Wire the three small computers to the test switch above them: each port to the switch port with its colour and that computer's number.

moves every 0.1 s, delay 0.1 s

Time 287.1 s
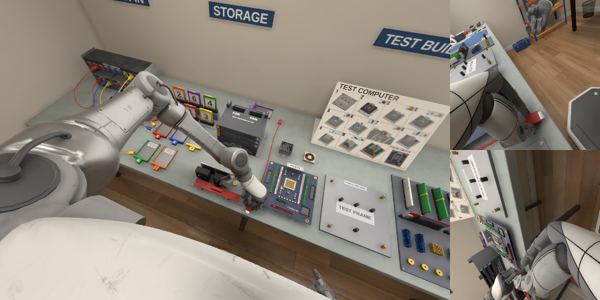C555 R566662252457468585522587544009t516533635i516568635m507547580r489544571e536606139 L523682311491598483412500548005t516465634i517436635m507453572r489455563e444579351 E522555

L500483500499499500500t505463483m500500497
L500472502499497500500t504467486i506530486m500499497r500499498
L501464503498495499500t503475491i504523491r500499498
L501460506496491497500t502482494i503516494m500499498
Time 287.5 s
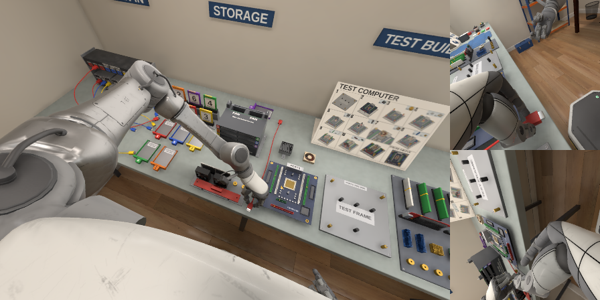C555 R566662252457468585522587544009t516533635i516568635m507547580r489544571e536606139 L523673312492598482411500545005t516465634i517436635m507452568r489454560e443573353 E522555

L502459509493488495500t502479493i502521492r500499500
L502462510492486493500t503475491i501525489
L502467510492485491500t504471488i505528487m500500501
L502471510493485491500t504467486i506531485
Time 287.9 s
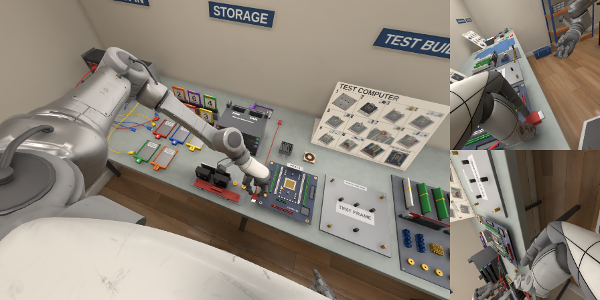C555 R566662252457468585522587544009t516533635i516568635m507547580r489544571e536606139 L525656315504596472404512527006t516465634i517435635m507451567r489453560e432565355 E522555

L502473509494485490500t505464483i507534482
L503474509494484490500t505464483i507535481
L503475509495484490500t505464483
L501483506497489493500t505464483
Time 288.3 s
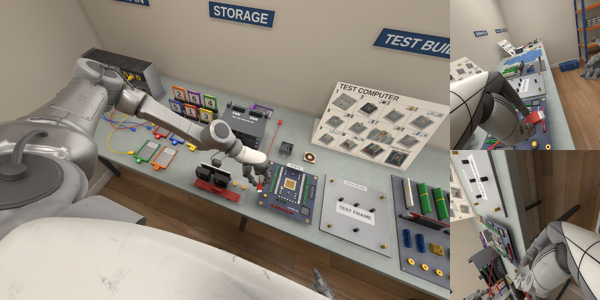C555 R566662252457468585522587544009t516533635i516568635m507547580r489544571e536606139 L527643320524591467404527502005t516464634i517435635m507451568r489453560e416569350 E522555

L500494502t505464483
L501499500499499499500t505464483
Lt505464483
Lt505464483
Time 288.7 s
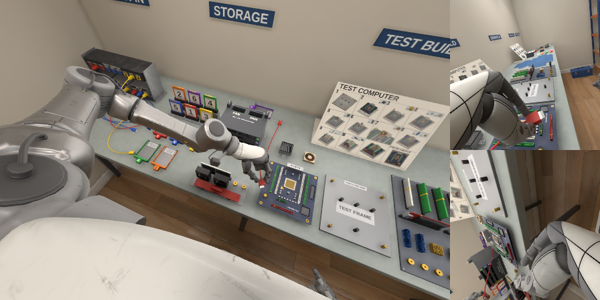C555 R566662252457469585522587544009t516533635i516568635m507547580r489544571e536606139 L528640321531589467405531495005t516464634i517435635m507451568r489453560e410572347 E522555

L499499498500500499500t505464483
L501492500499495496500t505464483
L503482503498489492500t505464483
L504476506497485490500t505464483
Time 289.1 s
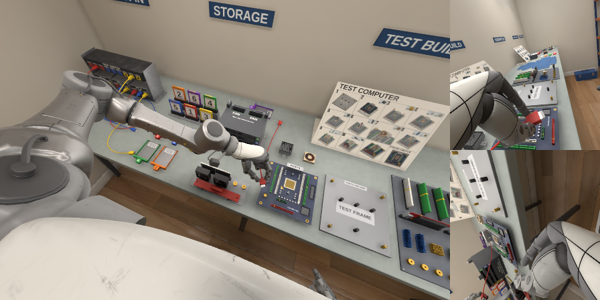C555 R566662252457468585522587544009t516533635i516568635m507547580r489544571e536606139 L528638322536587467407535490005t516464634i517435635m507451568r489453560e408573345 E522555

L503475506497484490500t505464483
L503475506498485489500t505464483
L504475506499485489500t505464483
L504476505499484489500t505464483e488524479
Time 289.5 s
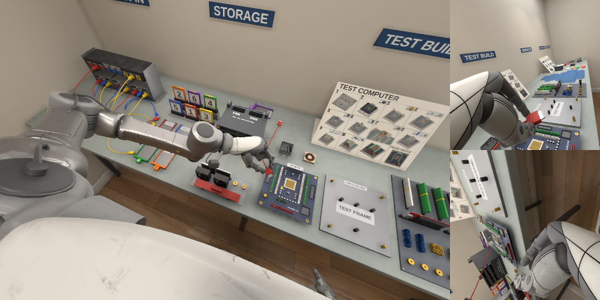C555 R566662252457469585522587544009t516533635i516568635m507547580r489544571e536606139 L531627325556579474418547468005t516464634i517435635m507451568r489453560e399581337 E522555

L504476504499483489500t505464483e491525479
L504476504500484489500t505464483e495526480
L504476503501484489500t505464483
L504475502501484489500t505464483
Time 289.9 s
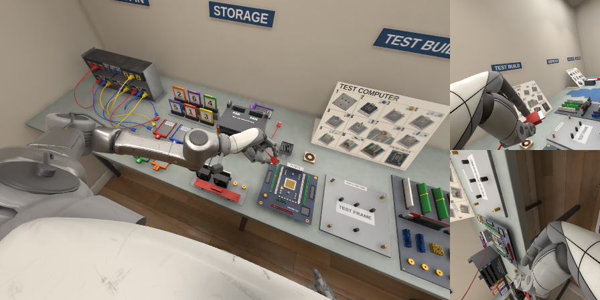C555 R566662252457469585522587544009t516533635i516568635m507547580r489544571e536606139 L533616328572569489436559450005t516464634i517435635m507451568r489453560e395591329 E522555

L504475501501484489500t505464483
L504475501502484489500t505464483e511526485
L504475501503484489500t505464483
L504473500503485489500t505464483
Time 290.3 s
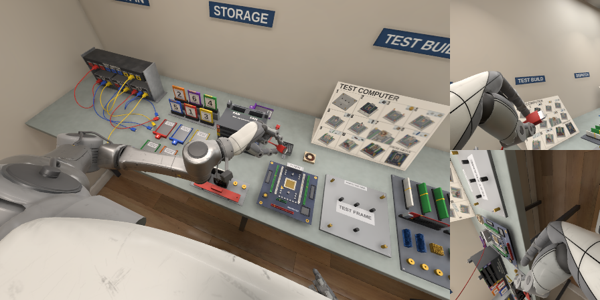C555 R566662252457469585522587544009t516533635i516568635m507547580r489544571e536606139 L535604331582556509460568439005t516464634i517435635m507451568r489453560e397602322 E522555

L504473500503486488500t505464483
L503472499504486487500t505464483e523528482
L503471499505487487500t505464483e526526484
L503470498505487487500t505464483e528525484
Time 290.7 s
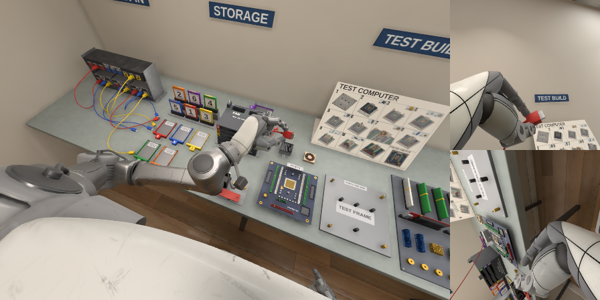C555 R566662252457468585522587544009t516533635i516568635m507547580r489544571e536606139 L536592332587540530487576437005t516464634i517435635m507451568r489453560e406614315 E522555

L502470498505487487500t505464483e531524485
L502471498506487487500t505464483e532521486
L502471498506487487500t505464483e535519487
L502471497506487488500t505464483e537516489
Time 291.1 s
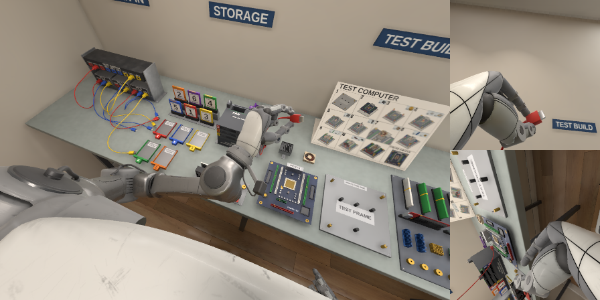C555 R566662252457468585522587544009t516533635i516568635m507547580r489544571e536607139 L537578332585520549514581443005t516464634i517435635m507451568r489453560e419624308 E522555

L502471497506487488500t505464483e539513491
L502470498506487488500t505468486i506532484e540510493
L503471498506486489500t505465484i507535482e541506495
L503471498507486489500t505469487i506531485e542503497
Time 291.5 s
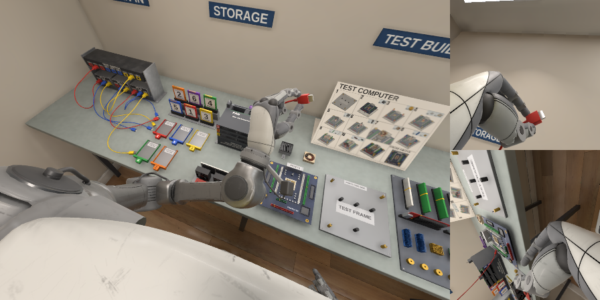C555 R566662252457468585522587544009t516533635i516568635m507547580r489544571e536606139 L538564332575500567539581456005t516465634i517435635m507451568r489453560e436630304 E522555

L503471498507486489500t503476491i504524489m500500499r500500499e542500499
L502471499506486490500t503484495i503516494
L501470500506486490500i498517493
L497471500507485490500i492517493
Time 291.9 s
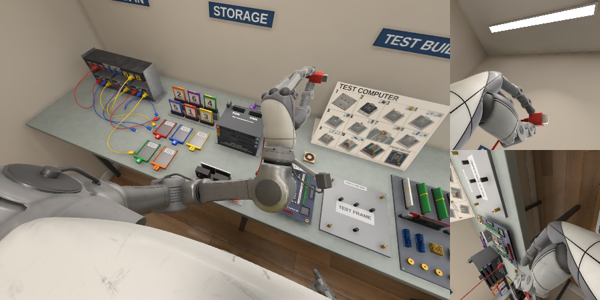C555 R566662252457468585522587544009t516533635i516568635m507547580r489544571e536606139 L538551332557483580559576474005t516465634i524436635m507451567r489453559e454630303 E522555

L492470501507485491500t504483495i499516494m500500501r500500501
L482470504506485493500
L470472507505484494500
L459480509503485495500t505480493i503518493
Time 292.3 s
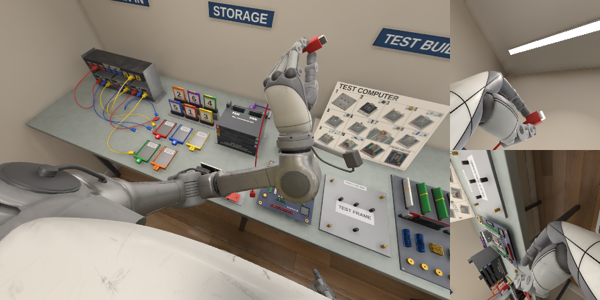C555 R565662252457468585522587544009t516533635i516568635m507547580r489544571e535606139 L532537334534469589572570497006t516466634i517435635m507451567r489453560e467627305 E522555

L451489509502486497500t505482494i503516494e481497515
L448494509502486498500t505478492i504520492e469493524
L447497510502486498500t505474490i504524490e468498513
L448499510501486499500t506471488i505528487
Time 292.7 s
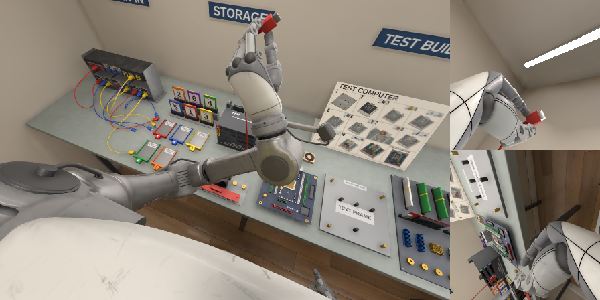C555 R565662252457468585522587544009t516533635i516568635m507547580r489544571e536607139 L511532339513465593573566515006t516465634i518435635m507451568r489453560e461624312 E522555

L449499509501485499500t506467486i506531485
L451498508502486499500t506464483i507534482
L453498509502487499500t506464483
L457499508501488499500t506464483
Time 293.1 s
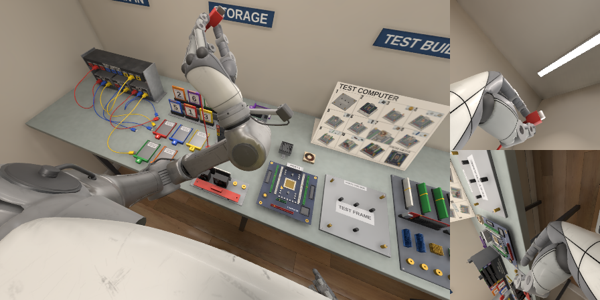C555 R566662252457468585522587544009t516533635i516568635m507547580r489544571e536606139 L488532343494463593569565531005t516465634i517435635m507451568r489453560e447625313 E522555

L463499507501490499500t506464483
L469499506501492499500
L473499505501493499500
L478499504501495499500t506469487i506531485e482497502
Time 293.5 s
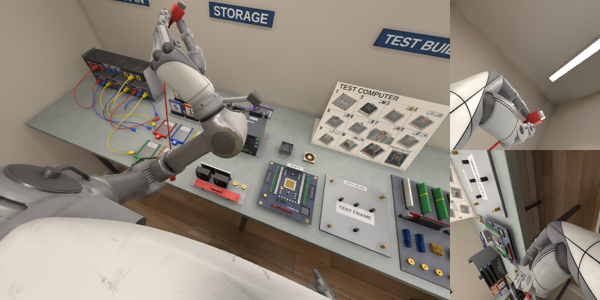C555 R566662252457468585522587544009t516533635i516568635m507547580r489544571e536606139 L473532347480462590565564541005t516464634i517435635m507451568r489453560e435625312 E522555

L483499502500497499500t505476491i504524490m500499499r500500499e485497502
L490499501500498500500t504484495i502516494e492498500
Lt504484495
Lt504484495m500501500
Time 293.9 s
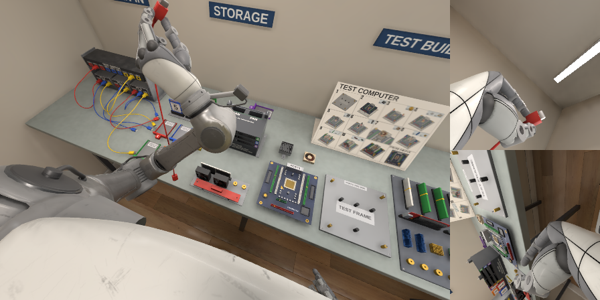C555 R566662252457468585522587544009t516533635i516568635m507547580r489544571e536606139 L466531348476461589563563545006t516465634i517435635m507450567r489453559e429624313 E522555

Lt504483495r500500501
hold
hold
hold
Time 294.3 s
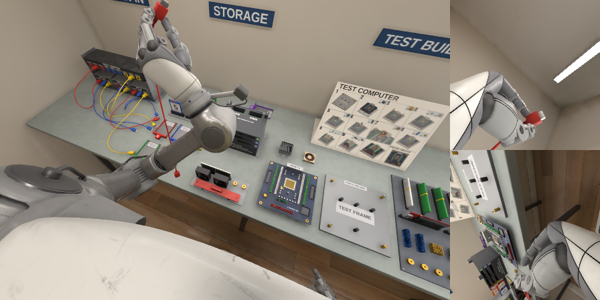C555 R566662252457468585522587544009t516533635i516568635m507547580r489544571e536606139 L466531348476461589563563545006t516466634i517435635m507451567r489453560e429624313 E522555

hold
L499499499
hold
hold
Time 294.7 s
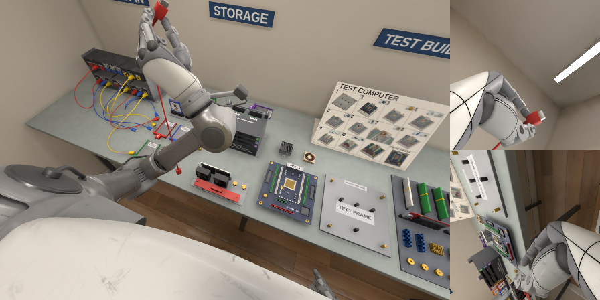C555 R566662252457468585522587544009t516533635i516568635m507547580r489544571e536606139 L466531348476461589563563545006t516466634i517435635m507451567r489453560e429624313 E522555

hold
hold
hold
hold
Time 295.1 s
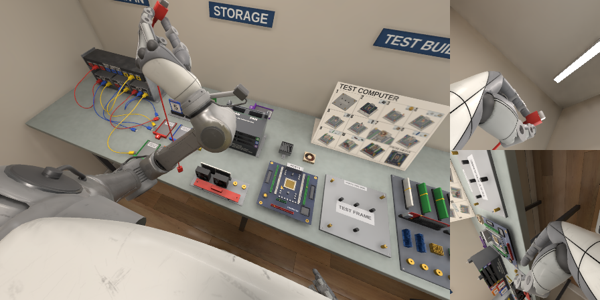C555 R566662252457468585522587544009t516533635i516568635m507547580r489544571e536606139 L466531348476461589563563545006t516466634i517435635m507451567r489453560e429624313 E522555

hold
hold
hold
hold
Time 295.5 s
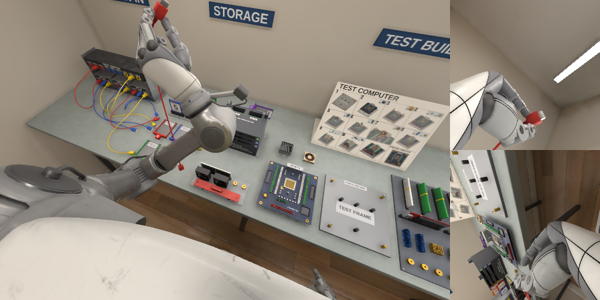C555 R566662252457468585522587544009t516533635i516568635m507547580r489544571e536606139 L466531348476461589563563545006t516466634i517435635m507451567r489453560e429624313 E522555

B500501500
B500505500
B500512500
B500520500
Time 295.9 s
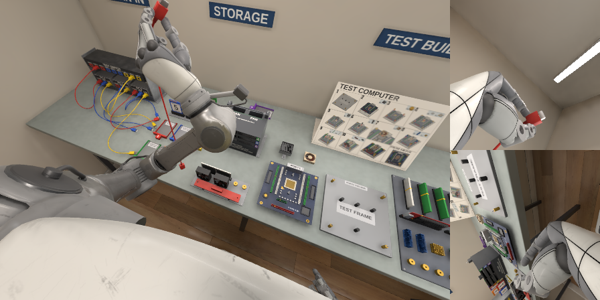C555 R565662252457468585522587544009t516533635i516568635m507547580r489544571e536606139 L466531348476461589563563545006t516466634i517435635m507451567r489453560e428624313 E522555

B500528500
B500535500
B499541500
B499547500
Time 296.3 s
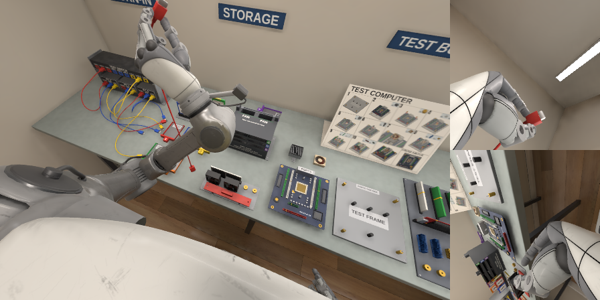C555 R565662252457468585522587544009t516533635i516568635m507547580r489544571e538606138 L466531348476461589563563545006t516466634i517435635m507451567r489453560e430624312 E522555

B500553499
B500558499
B499562500
L497500500 B499565500
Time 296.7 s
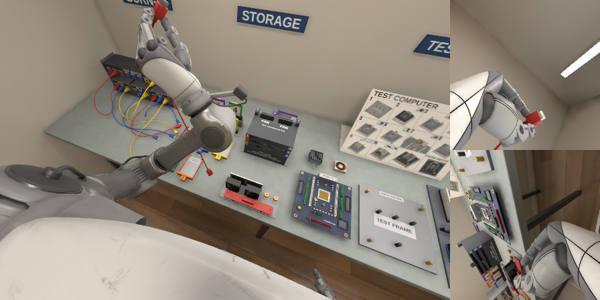C555 R565662252457468585522587544009t516533635i516568635m507547580r489544571e539606138 L466531348476461589563563545006t516466634i517435635m507451567r489453560e431624312 E522555

B500567500
B500569500
B499570499
B499570499
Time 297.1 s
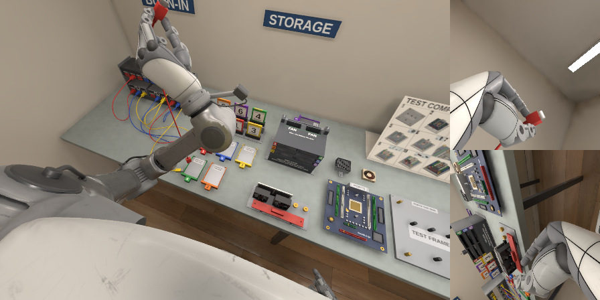C555 R566662252457468585522587544009t516533635i516568635m507547580r489544571e540606138 L466531348476461589563563545006t516466634i517435635m507451567r489453560e432624311 E522555

B500569500
B500568500
B499566499
B499562499
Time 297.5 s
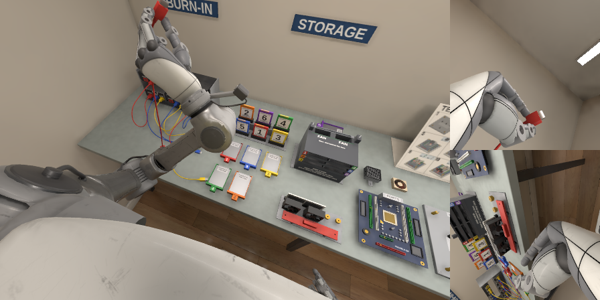C555 R566662252457468585522587544009t516533635i516568635m507547580r489544571e540606138 L466531348476461589563563545006t516466634i517435635m507451567r489453560e432624311 E522555

B500557500
B500552500
B500547500
B500541500
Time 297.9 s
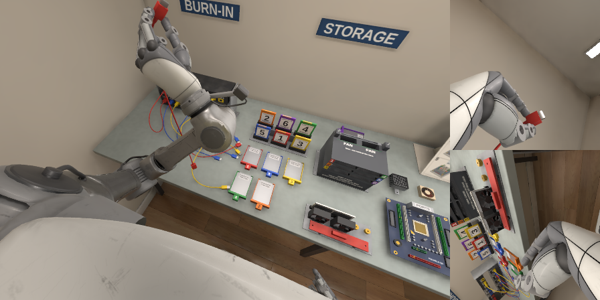C555 R566662252457469585522587544009t516533635i516568635m507547580r489544571e539606138 L466532348476461589563563545006t516466634i517435635m507451567r489453560e432624311 E522555

B499534500
B499527500
B500520500
B500513500
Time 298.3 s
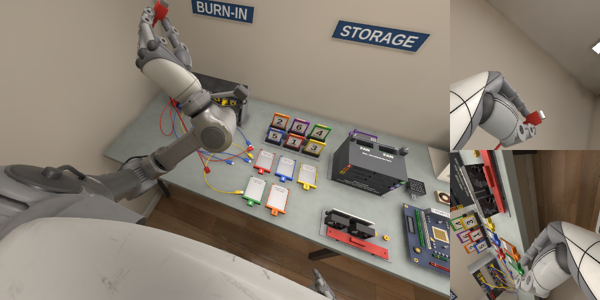C555 R566662252457469585522587544009t516533635i516568635m507547580r489544571e538606138 L467532348476461589563563545006t516466634i517435635m507451567r489453560e431624312 E522555

hold
hold
hold
hold
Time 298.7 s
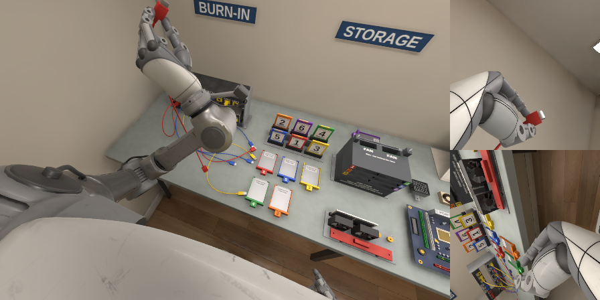C555 R566662252457468585522587544009t516533635i516568635m507547580r489544571e536606139 L467531348476461589563563545006t516466634i517435635m507451567r489453560e429624313 E522555

hold
hold
hold
hold
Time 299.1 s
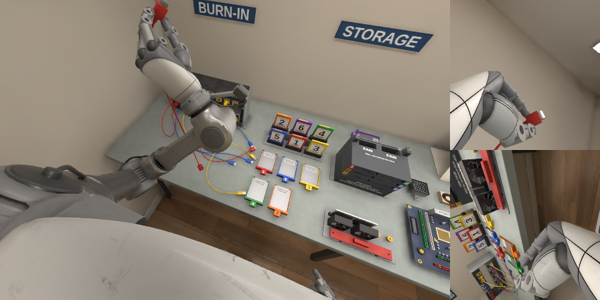C555 R566662252457468585522587544009t516533635i516568635m507547580r489544571e536606139 L466531348476461589563563545006t516466634i517435635m507451567r489453560e429624313 E522555

hold
hold
hold
hold
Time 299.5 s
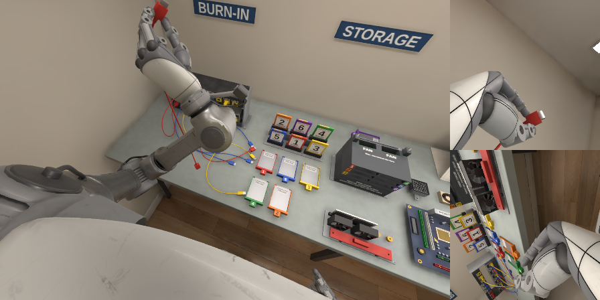C555 R566662252457468585522587544009t516533635i516568635m507547580r489544571e536606139 L466531348476461589563563545006t516466634i517435635m507451567r489453560e428624313 E522555

hold
hold
hold
hold
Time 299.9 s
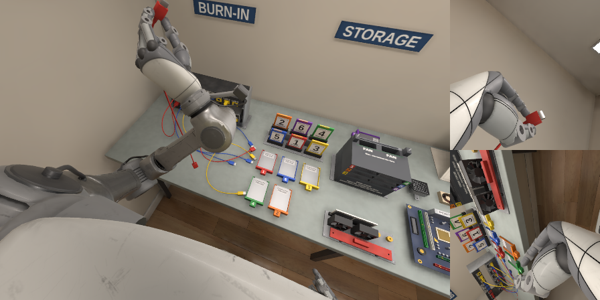C555 R566662252457468585522587544009t516533635i516568635m507547580r489544571e536606139 L466531348476461589563563545006t516466634i517435635m507451567r489453560e429624313 E522555

hold
hold
hold
hold
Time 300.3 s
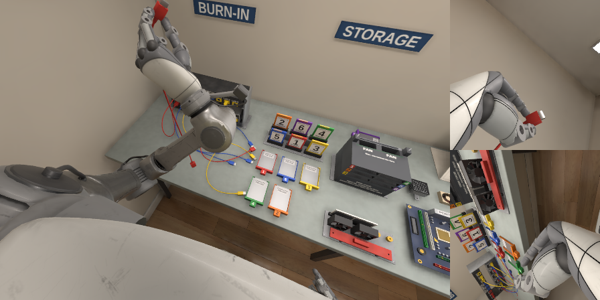C555 R566662252457468585522587544009t516533635i516568635m507547580r489544571e536606139 L466531348476461589563563545006t516466634i517435635m507451567r489453560e429624313 E522555

hold
hold
hold
hold
